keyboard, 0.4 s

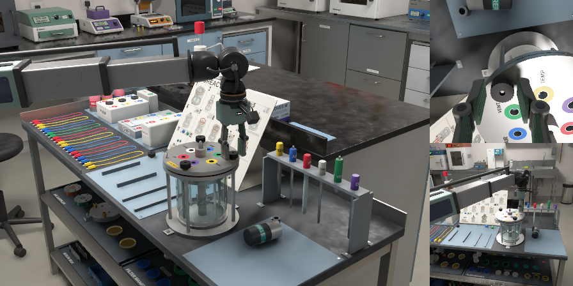R 39 505 1174, 0 100 0, -87 0 -50, 36. Base. Camera 1501, -1 38 93, 100 2 0

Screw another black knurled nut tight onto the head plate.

> q25 x36
